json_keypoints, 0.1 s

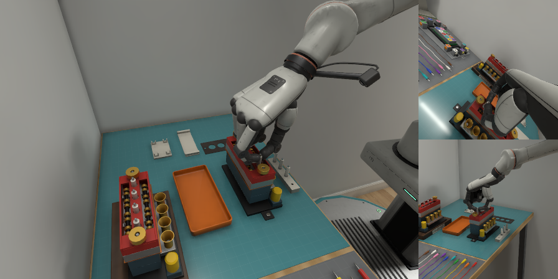R 678 102 123, 6 2 -100, 93 35 6, 0, tips 24 53 154, 26 78 156, 9 64 89, -15 60 80, -31 59 73. Base. Camera 845 469 462, -13 -80 -59, -99 16 1
{"arm": {"points": [671.1, 99.9, 242.6, 668.4, 98.7, 122.2, 687.1, 105.8, 123.4], "thumb": [24.3, 53.3, 153.9], "index": [26.2, 77.6, 156.2], "middle": [9.4, 63.9, 89.2], "ring": [-14.5, 60.5, 79.9], "little": [-31.1, 59.2, 72.6]}, "base": [0.0, 0.0, 0.000]}

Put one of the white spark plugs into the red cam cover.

{"arm": {"points": [671.3, 99.8, 237.6, 668.7, 98.6, 117.2, 687.5, 105.7, 118.5], "thumb": [26.3, 64.0, 148.8], "index": [28.0, 66.7, 150.4], "middle": [9.4, 64.0, 89.3], "ring": [-14.7, 60.2, 80.0], "little": [-30.4, 59.2, 72.5]}}
